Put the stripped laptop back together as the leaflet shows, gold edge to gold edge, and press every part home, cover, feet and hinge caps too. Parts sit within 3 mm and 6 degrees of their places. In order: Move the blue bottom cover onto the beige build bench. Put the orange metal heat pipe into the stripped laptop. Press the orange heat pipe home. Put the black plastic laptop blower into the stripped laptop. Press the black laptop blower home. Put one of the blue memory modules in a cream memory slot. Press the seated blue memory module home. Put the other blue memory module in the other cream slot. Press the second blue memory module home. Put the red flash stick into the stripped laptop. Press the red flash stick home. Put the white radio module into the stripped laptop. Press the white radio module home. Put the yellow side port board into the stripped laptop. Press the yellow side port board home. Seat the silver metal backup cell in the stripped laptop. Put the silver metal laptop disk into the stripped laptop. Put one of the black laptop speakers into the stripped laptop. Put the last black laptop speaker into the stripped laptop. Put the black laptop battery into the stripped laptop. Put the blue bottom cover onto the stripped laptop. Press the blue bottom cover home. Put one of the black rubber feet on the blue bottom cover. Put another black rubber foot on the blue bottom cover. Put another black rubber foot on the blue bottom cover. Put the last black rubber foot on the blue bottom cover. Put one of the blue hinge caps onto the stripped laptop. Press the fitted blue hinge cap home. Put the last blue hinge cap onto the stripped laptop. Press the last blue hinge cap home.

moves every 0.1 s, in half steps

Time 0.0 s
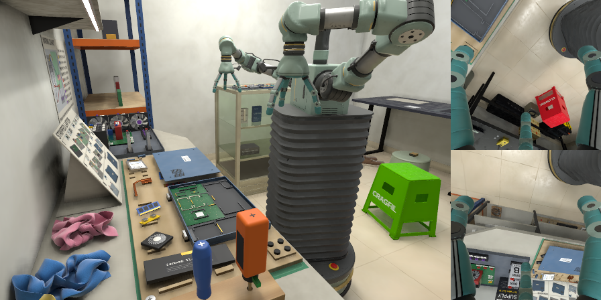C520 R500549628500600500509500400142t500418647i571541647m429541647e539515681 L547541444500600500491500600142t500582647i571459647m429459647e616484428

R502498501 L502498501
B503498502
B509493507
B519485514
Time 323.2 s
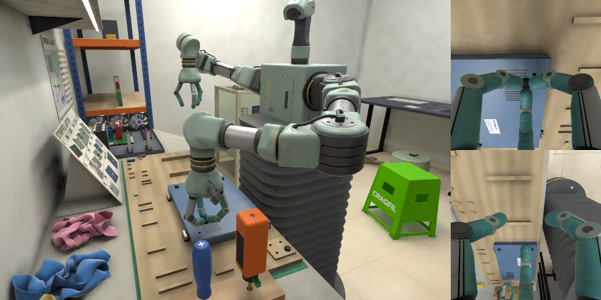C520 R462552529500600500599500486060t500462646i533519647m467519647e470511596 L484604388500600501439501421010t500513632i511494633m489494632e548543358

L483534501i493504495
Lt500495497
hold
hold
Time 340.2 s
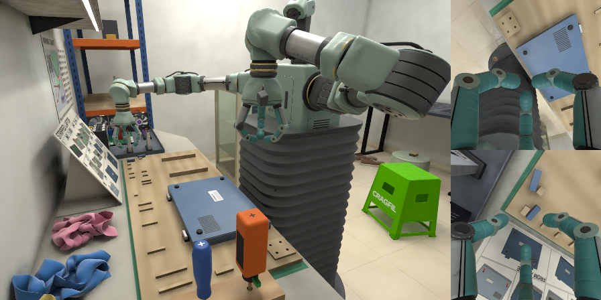C520 R387597530500600500548500412054t500465646i530517647m470517646e451534562 L519552395500600500408500462019t500517632i515491633m485491633e571515353

R529498515498544499500
R536498519498558501500
R543498523498568501500
R545498524500572500500
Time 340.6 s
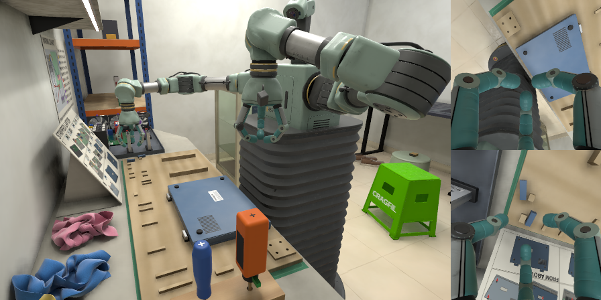C520 R392597532500600500524500403054t500465646i530517647m470517646e454535570 L519552395500600500408500462019t500517632i515491633m485491633e571515353

R543498523498572499500
R540498520498568499500
R534498518498556499500
R527498514500542500500
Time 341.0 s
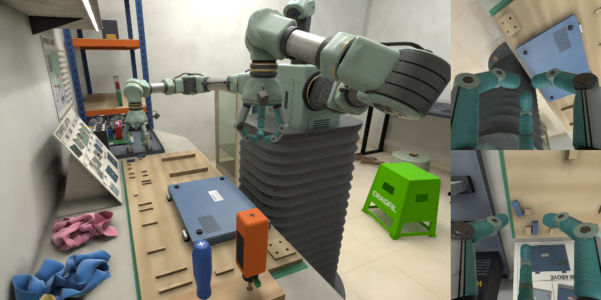C520 R400597536499600499479499402054t500465646i530517647m470517646e457537579 L519552395500600500408500462019t500517632i515491633m485491633e571515353

R516496509500524500500
hold
hold
hold
hold
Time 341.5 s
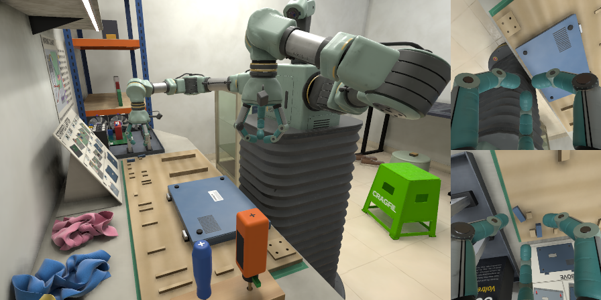C520 R401597537499600499468499405054t500465646i530517647m470517646e458538581 L519552395500600500408500462019t500517632i515491633m485491633e571515353

hold
R504498499
hold
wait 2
R502522501
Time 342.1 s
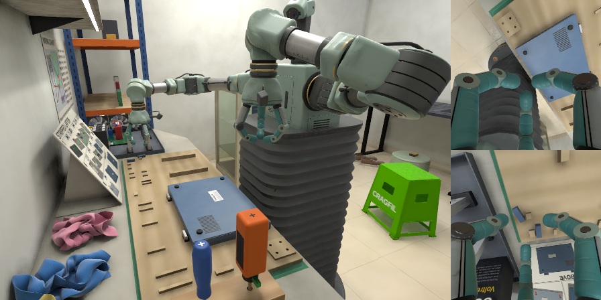C520 R402597537499600499469499405054t500465646i530517647m470517646e458538581 L519552395500600500408500462019t500517632i515491633m485491633e571515353

R502548501501502498500
R500572500
R500580500
R500570500
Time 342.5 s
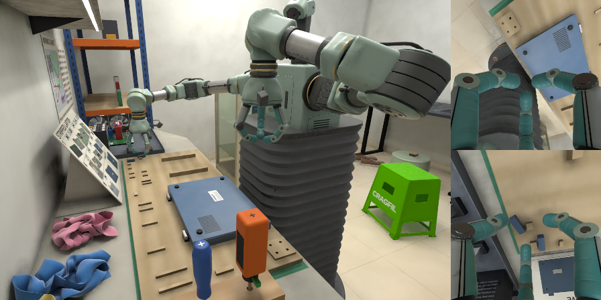C520 R401610537500600500468500405054t500465646i530517647m470517646e458543579 L519552395500600500408500462019t500517632i515491633m485491633e571515353

R502550501
R502526501
hold
hold
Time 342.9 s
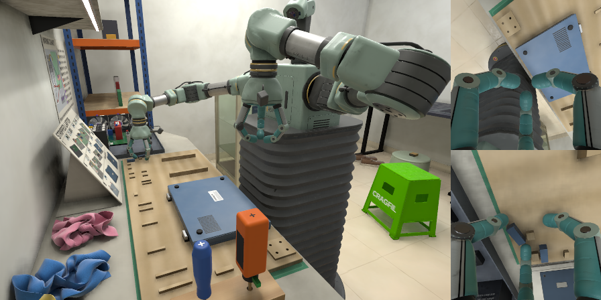C520 R401615537500600500468500405054t500465646i530517647m470517646e458547578 L519552395500600500408500462019t500517632i515491633m485491633e571515353

hold
Rt500504500i496498500m503498500
Ri495497500m504498500
Rt500504500m504498500
Rt500504500i496497500m504498500
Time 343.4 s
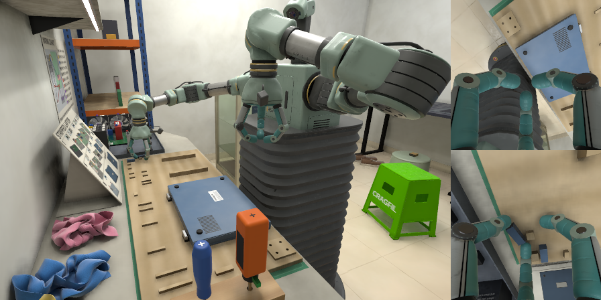C520 R401615537500600500468500405045t500469646i526515647m473515646e458547578 L519552395500600500408500462019t500517632i515491633m485491633e571515353

Rt500504500i497498500m504498500
Rt500501500i497499499m502499500
Rt500504499i493496498m506496498
Rt500508498i489494496m510494496
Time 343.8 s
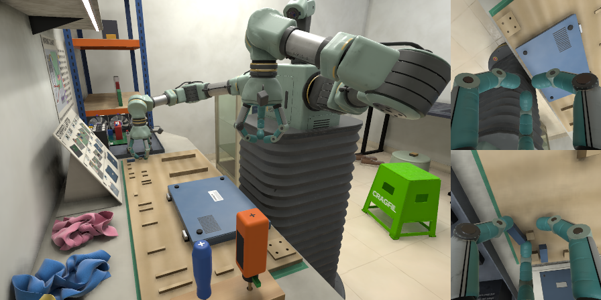C520 R401615537500600500468500405036t500472646i520512646m477514646e458547578 L519552395500600500408500462019t500517632i515491633m485491633e571515353

Rt500509497i490494496m510494496
Rt500509497i493496497m509493496
Rt500506498i499499500m506493498
Rt500504499i503501502m503493499
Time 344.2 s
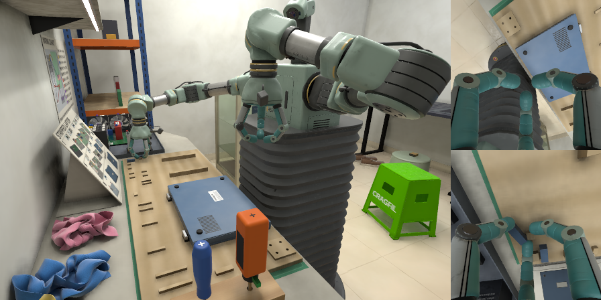C520 R401615537500600500468500405028t500474646i513507643m479515646e458547578 L519552395500600500408500462019t500517632i515491633m485491633e571515353

Rt500503499i505503502m501494499
Rt500502500i505503502m501495499
Rt500502500m500496500
Rt500501500i503502502
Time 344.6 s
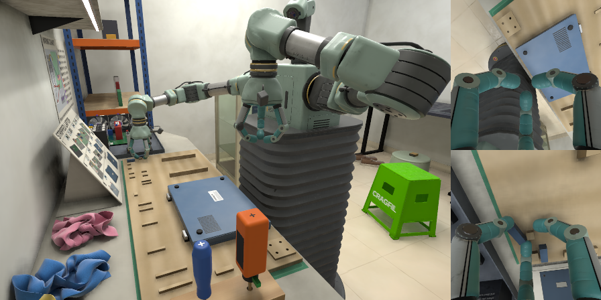C520 R401615537500600500468500405033t500473647i517510645m477514646e458547578 L519552395500600500408500462019t500517632i515491633m485491633e571515353

R504492501m500498499
R502472501m501498499
R503448497500498500500i501501500
R509432482500484500500i501501500m501499500
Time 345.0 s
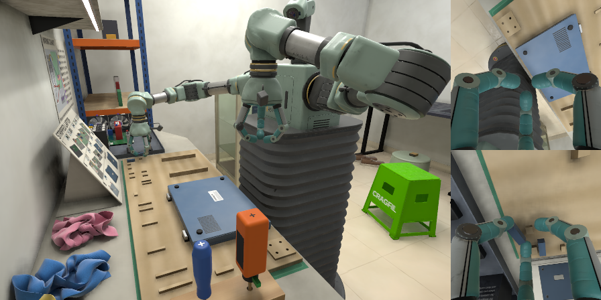C520 R401610536500600500468500405036t500472647i519511646m476514647e458545579 L519552395500600500408500462019t500517632i515491633m485491633e571515353

R521432464502464499500
R530450448502440499500t500501500
R533472437502422499500i501500500
R535490431502412499500
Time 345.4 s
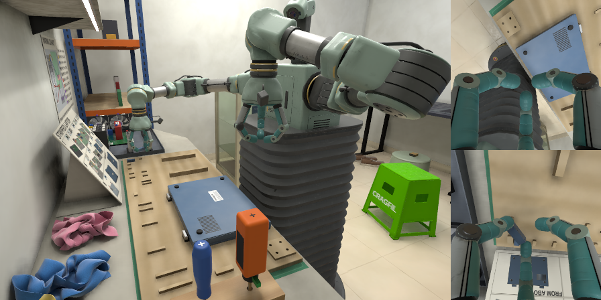C520 R406602528501600501504501400037t500472647i520512646m476514647e456540577 L519552395500600500408500462019t500517632i515491633m485491633e571515353

R535496429502408499500
R535496431502406499500
R537498432502406499500
R535496431502408499500
